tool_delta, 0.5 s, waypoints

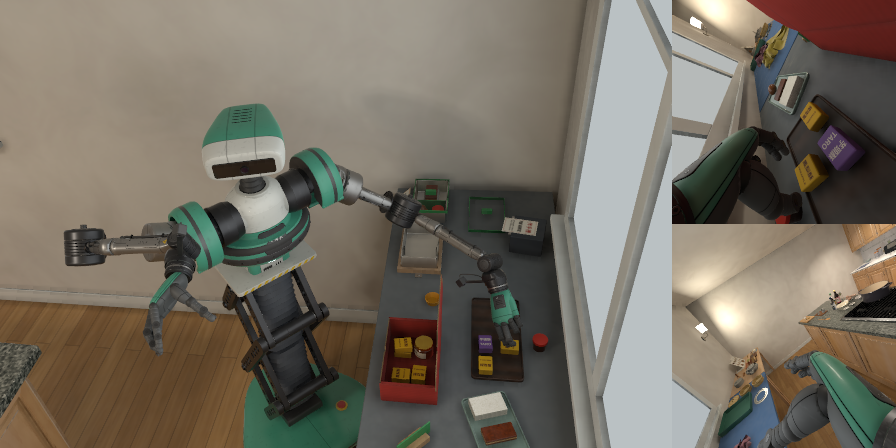R -401 979 878, 56 31 -77, -80 -4 -60, 96, tips 15 -12 123, 21 106 124, 4 106 125, -13 107 122, -28 104 102. L 368 1536 1280, 40 91 -14, 19 6 98, 54, tips 15 -12 125, 24 -81 126, 6 -81 125, -10 -40 66, -22 -39 60. Base. Camera 1607, -6 64 77, 100 10 0

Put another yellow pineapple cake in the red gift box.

R500500500 L519502540502500505479t500488500i500511500m500512500r500500500l500500500 B500500500
